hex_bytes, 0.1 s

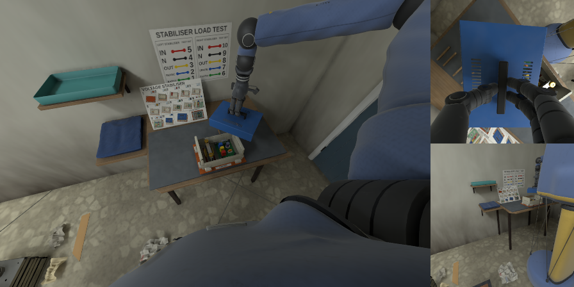R 122 530 625, -1 100 -2, -48 -2 -88, 12, tips 0 -18 176, 15 16 178, -15 16 178. Base. Head -17 53. Camera 1585, 0 80 60, 100 0 0

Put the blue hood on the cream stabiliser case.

77B91F8097FE80465DFFF800800800800800800800800800800800800800800
